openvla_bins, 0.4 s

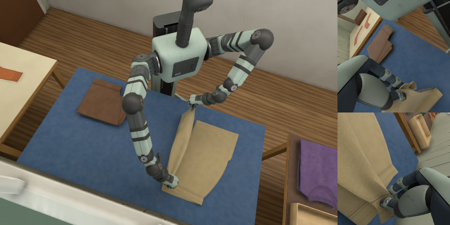R 7 355 1008, -13 52 84, 95 31 -5, 0, tips 16 32 104, 18 46 105, 3 39 106, -10 38 103. L 138 -46 1104, -8 42 91, 95 31 -6, 0, tips 9 -27 104, 18 -38 104, 3 -40 106, -11 -39 103. Base. Camera 1175, 7 -42 -91

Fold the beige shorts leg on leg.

129 128 128 128 128 128 0 128 128 128 128 128 128 128 128 128 128 128 128 129 128 128 128 128 128 0 128 128 128 128 128 128 128 128 128 128 128 128 179 207 108
